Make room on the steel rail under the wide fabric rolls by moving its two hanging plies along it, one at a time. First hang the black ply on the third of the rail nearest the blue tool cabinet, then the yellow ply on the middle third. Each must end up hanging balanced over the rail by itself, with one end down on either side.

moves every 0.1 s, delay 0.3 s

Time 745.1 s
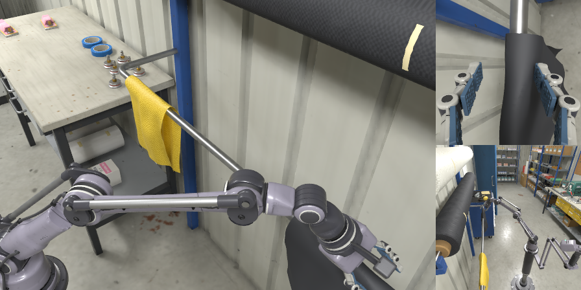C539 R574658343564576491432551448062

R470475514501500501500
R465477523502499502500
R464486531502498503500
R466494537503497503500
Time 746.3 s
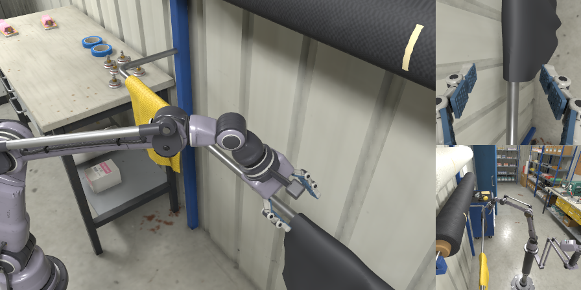C539 R538645378556583503430549448075

R468501541504497504500
R468501542504497504500
R468501542503497505500
R468502541503497505500
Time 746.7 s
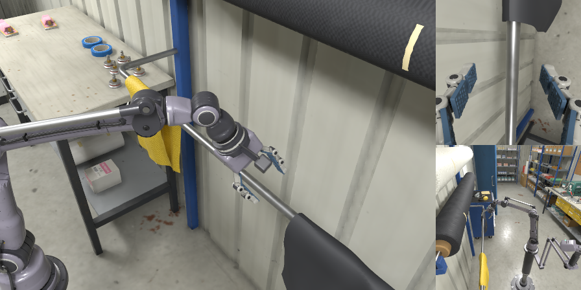C539 R524645397552585510430549448075

R468502541504497504500
R468501542504497504500
R468501542504497504500
R468501542504497504500
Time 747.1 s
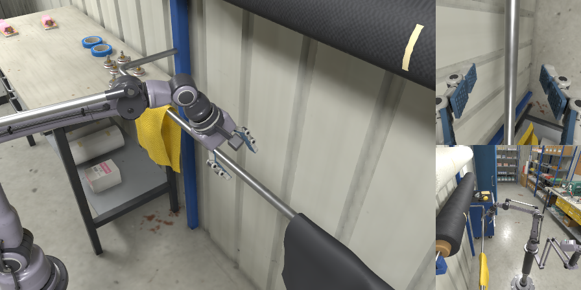C539 R510646415546587516429547447075

R468501542504497504500
R468501541504497504500
R468502541504497504500
R468502542504497505500
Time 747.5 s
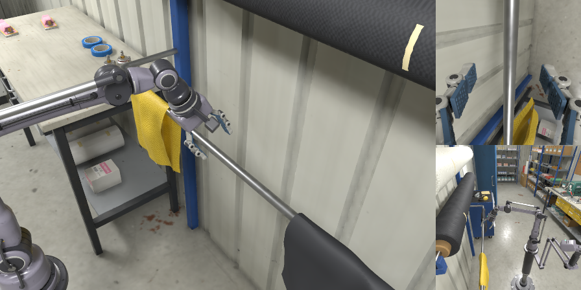C539 R497646434540589523429546447075

R468501542504497505500
R468501542504497504500
R468501541504497504500
R469501540504497504500
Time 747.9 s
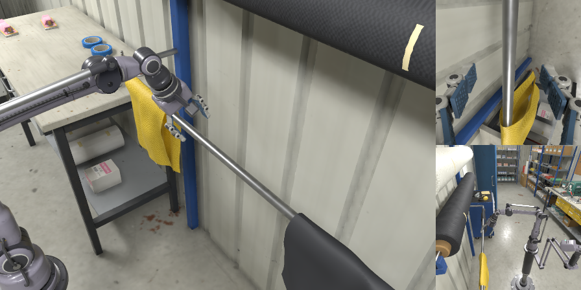C539 R483647452534589529428545447075

R472501536503497504500
R476501531503498503500
R483501522502499502500
R489501514501499501500
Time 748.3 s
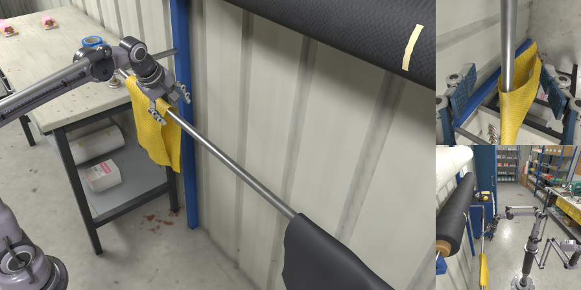C539 R470648470528589535428544446075

R495500507501499501500
hold
hold
hold
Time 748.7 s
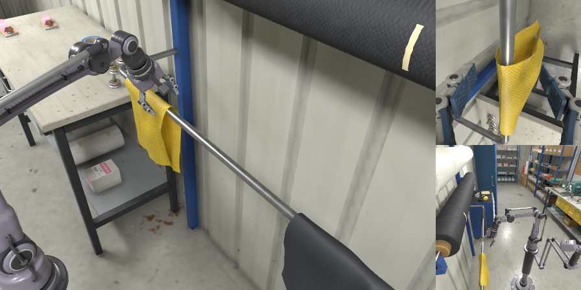C539 R463648479525589537428543446075

R498503504
R496506510
R494511517
R493515523
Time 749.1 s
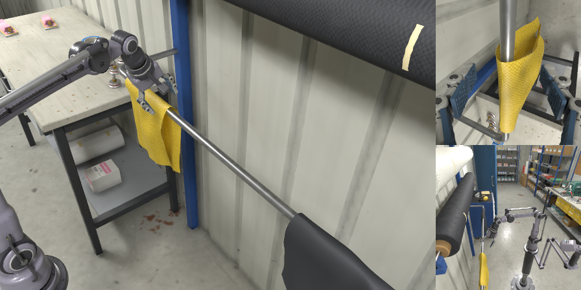C539 R463648479525589538428543446075

R493518526
R493520526500500500493
R497521521
R500520516500500500491
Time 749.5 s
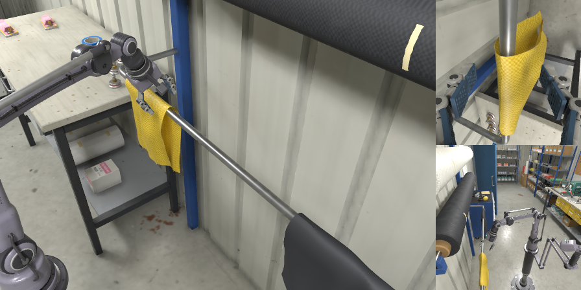C539 R461653487525589538428543446075

R502516511
R502512507
R501507503
hold
